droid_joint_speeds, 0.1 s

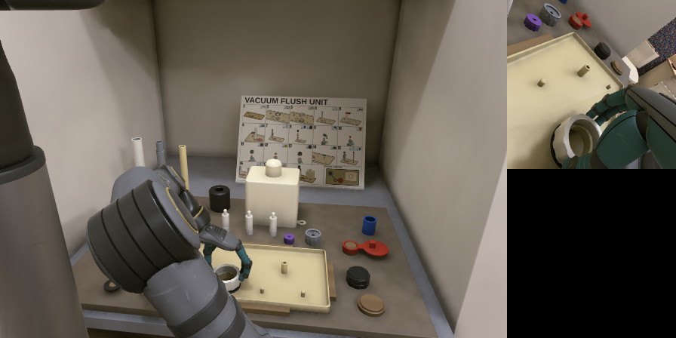R joints 80 -29 106 107 -5 82 117, 362 129 57, 0 0 -100, -3 -100 0, 52, tips 13 7 105, 18 71 106, 3 72 105. Torso joints 372. Base. Camera -223 -5 541, 91 12 -40, 13 -99 0

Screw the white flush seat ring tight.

[-0.03, -0.03, -0.02, 0.02, 0.03, -0.01, 0.00, 0.53, 0.000, 0.000, 0.000, 0.000, 0.000, 0.000, 0.000, 0.000, 0.000, 0.000, 0.000, 0.000, 0.00]
